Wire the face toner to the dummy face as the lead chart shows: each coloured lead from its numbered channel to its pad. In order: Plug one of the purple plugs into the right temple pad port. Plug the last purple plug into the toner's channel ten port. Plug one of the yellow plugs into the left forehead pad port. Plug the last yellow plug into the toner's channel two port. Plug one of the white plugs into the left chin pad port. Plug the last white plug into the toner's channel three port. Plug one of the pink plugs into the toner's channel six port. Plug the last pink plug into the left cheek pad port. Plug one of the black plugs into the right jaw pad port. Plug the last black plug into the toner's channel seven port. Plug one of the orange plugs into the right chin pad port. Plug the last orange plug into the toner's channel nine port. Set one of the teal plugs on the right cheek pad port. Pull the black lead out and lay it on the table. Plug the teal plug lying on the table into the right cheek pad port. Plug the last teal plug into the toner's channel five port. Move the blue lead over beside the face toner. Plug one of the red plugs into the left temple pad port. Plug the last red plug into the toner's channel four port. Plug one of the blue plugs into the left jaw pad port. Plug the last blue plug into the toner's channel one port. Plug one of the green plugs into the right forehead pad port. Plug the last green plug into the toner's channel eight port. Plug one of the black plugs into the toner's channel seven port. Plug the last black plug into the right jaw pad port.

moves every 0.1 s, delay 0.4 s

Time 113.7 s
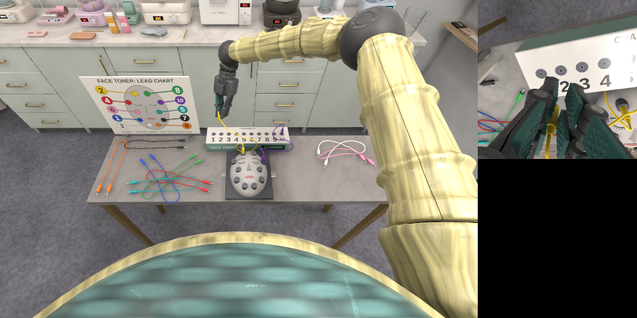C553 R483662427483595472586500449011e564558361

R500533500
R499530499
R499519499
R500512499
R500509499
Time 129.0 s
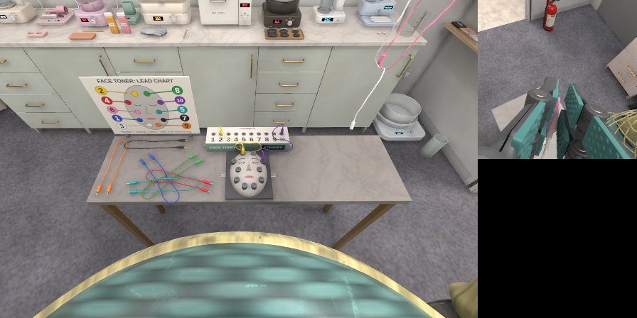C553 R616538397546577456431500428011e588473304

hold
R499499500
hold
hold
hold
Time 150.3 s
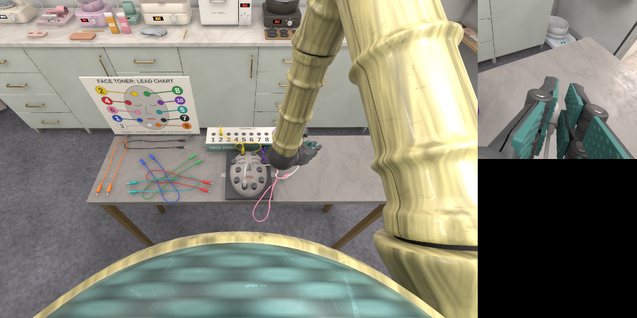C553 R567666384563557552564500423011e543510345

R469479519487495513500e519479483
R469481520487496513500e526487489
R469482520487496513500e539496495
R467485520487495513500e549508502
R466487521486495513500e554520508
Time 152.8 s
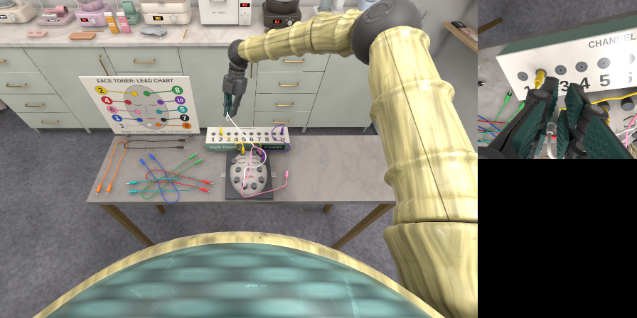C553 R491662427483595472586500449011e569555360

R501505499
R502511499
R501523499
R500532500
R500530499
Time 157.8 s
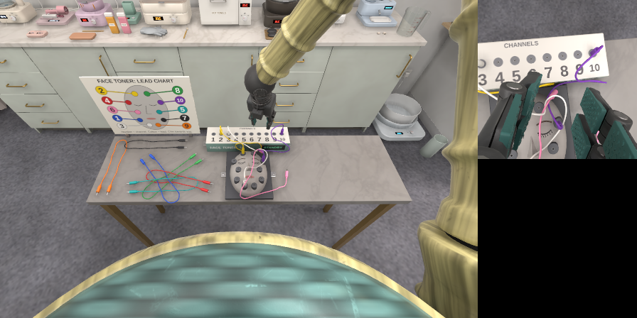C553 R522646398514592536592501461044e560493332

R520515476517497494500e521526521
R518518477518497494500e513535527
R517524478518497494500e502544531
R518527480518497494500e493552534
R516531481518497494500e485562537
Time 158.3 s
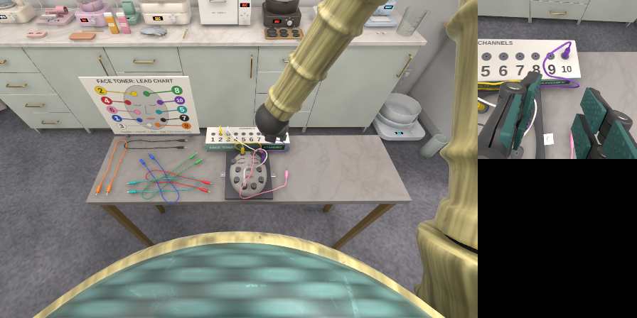C553 R534651384522576561594500467044e559495334

R515533482518497495500e481570536
R513538484517497495500e479580533
R512542486516497495500
R510543489512498496500e465573520
R508541493507499498500e453558510
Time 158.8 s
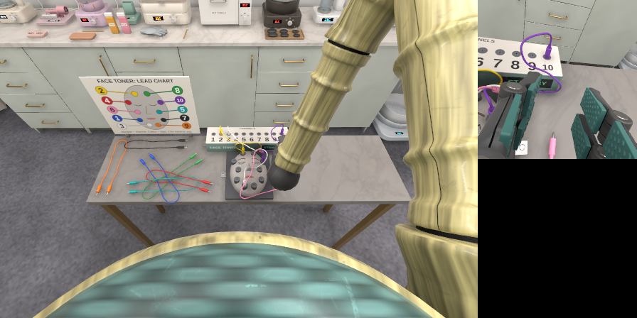C553 R542664374523553582596500472044e558516348

R504532500504500498500e453540503
R501522505e463524499
R500512505e479512498
R501505502500501500500e491504499
Re498500500
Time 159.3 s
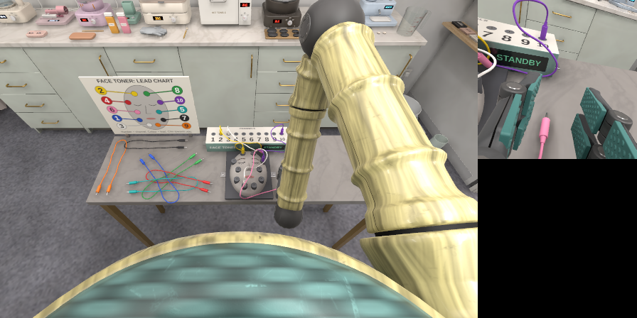C553 R548686368521534592597501477044e542553360

hold
R499500501500500500482
R500506504500499500500
R501513507500497500500
R501514507500497500500
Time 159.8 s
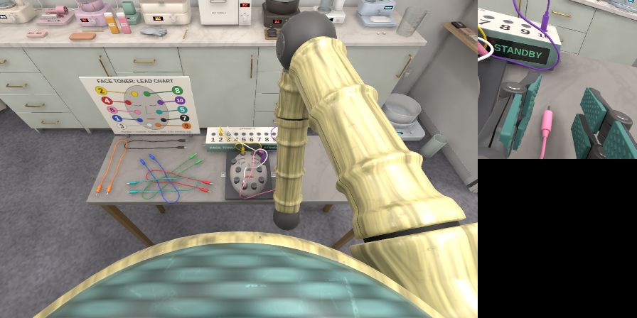C553 R548690369522533592597500476044e532560360

R500511505500498500500
R500507502
hold
R501501500
R500500500500500500485
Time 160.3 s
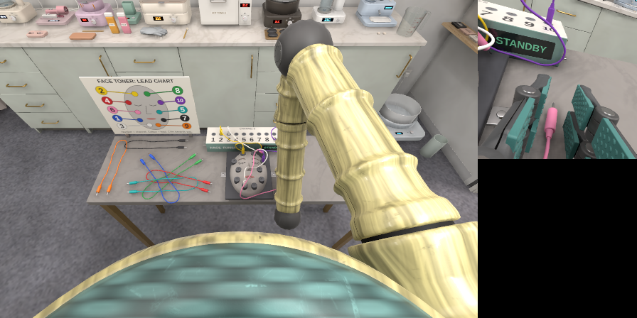C553 R548695372519533593598501480026e531564360

hold
hold
hold
R500500500500500500497
R500503500
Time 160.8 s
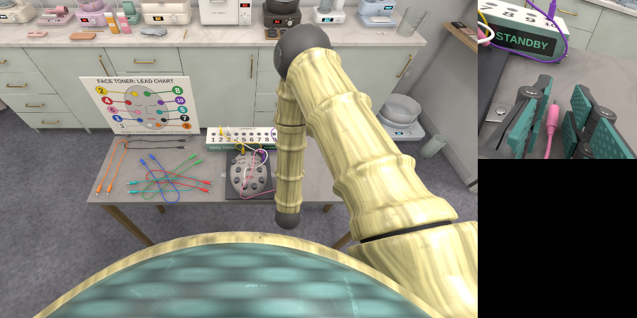C553 R548697372518533593598501480015e531565361

R499505500
R499506500
R500505500499500500490
hold
hold
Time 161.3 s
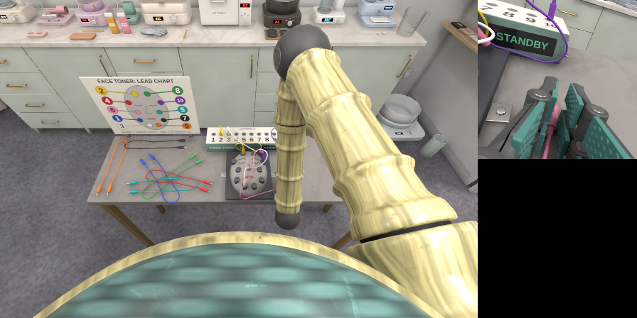C553 R548697373519532593598501480012e531566361

hold
R499490498e503489499
R500476495e503474498
R504461496499502500500e504459495
R508453498499504500500e506449492
R513450502498508500500e514439489
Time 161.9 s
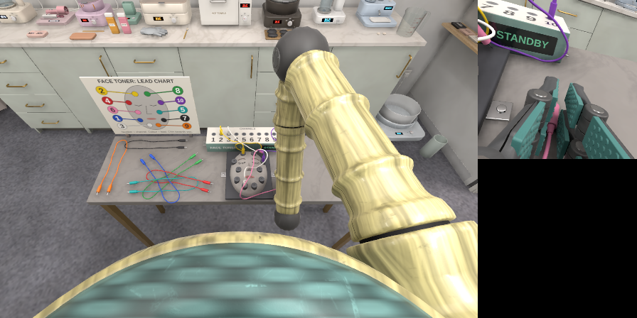C553 R548697372519532593598500480011e531565361

R516451506496512501500
R517454508495516502500
R517457508495517502500e522437477
R516459508495518502500e523441475
R516460508495518503500e521444472
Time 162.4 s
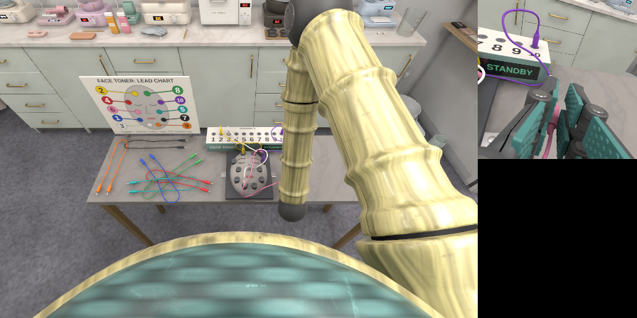C553 R553674371527536589596500471011e537535355

R516461508495518503500e520448469
R517461507495518503500e520451468
R516460507495518504500e518455466
R515460507496518504500e517458466
R515460506496518504500e517464467
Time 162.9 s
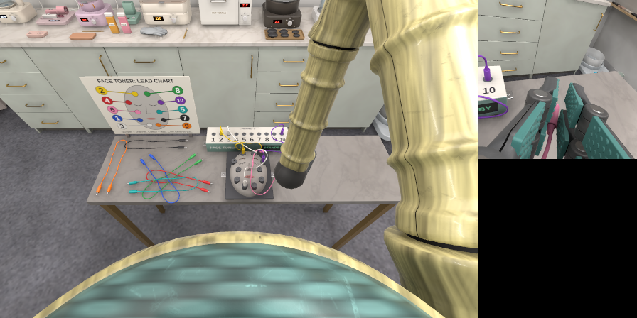C553 R562652375551545573582501443011e548504341

R515460506496518504500e519468468
R515460506496518505500e520472469
R515460505497518505500e521476471
R515460505497518505500e523480474
R515460504498518505500e524484476
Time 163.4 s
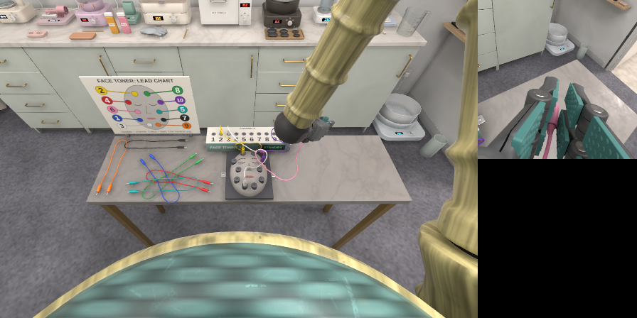C553 R571630379568555549558500419011e558482322

R515459504498518505500e524487477
R514459503498518505500e523490479
R514460503499518505500e522492482
R514460503499518505500e520493483
R514459503499518505500e519494484
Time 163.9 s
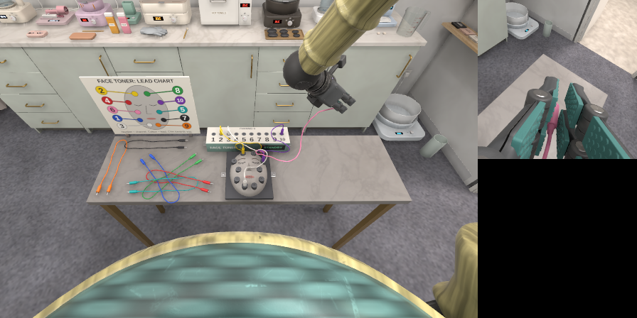C553 R579608381573565522528501404011e571471307

R515457503500517505500e517495484
R516454502500516504500e515494482
R515452502500514504500e512494483
R513455502500510502500e509493484
R511461502500506501500
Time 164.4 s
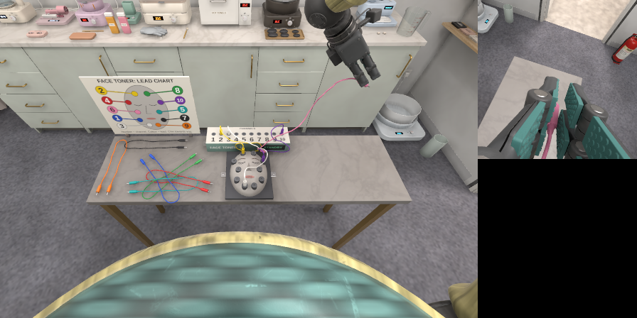C553 R586585382568573497495500400011e583467296

R506469502
R502478501
R500488500
R500496500
hold
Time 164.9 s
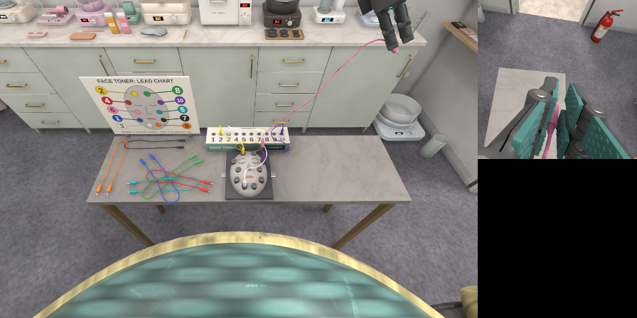C553 R593564383562577485477500403011e587464289

hold
hold
hold
hold
hold
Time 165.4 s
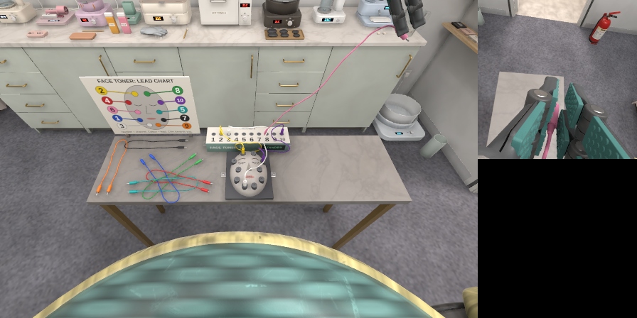C553 R594558383562577485476500403011e587463287

hold
R499499500
hold
hold
hold
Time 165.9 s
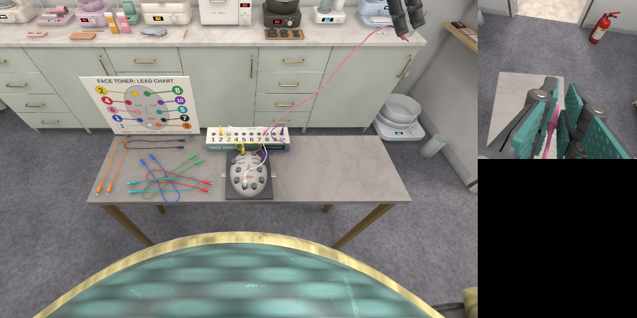C553 R594558383562577485476500403011e587463287

hold
hold
R492490501
R485480502
R479470503e490495495
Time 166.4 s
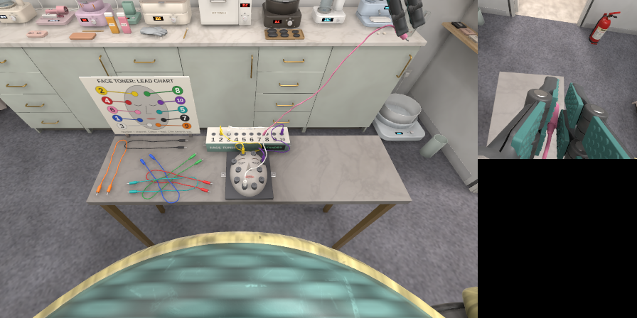C553 R594558383562577485476500403011e587463287

R478466503e490495495
R483466504e489495495
R489469504e490496496
R496476503e495498497
R503484503
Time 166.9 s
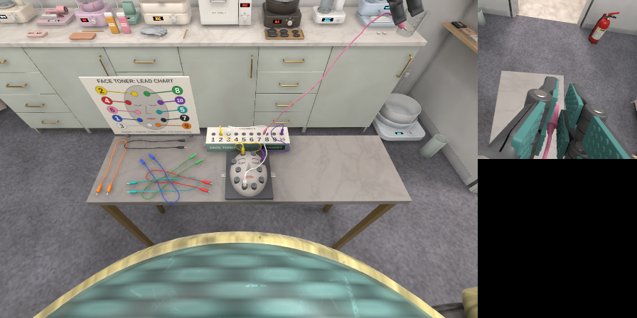C553 R588548384562577485477500403011e583461285

R514493502
R525500501
R536509500
R543515500e526506498
R545519500e529508499
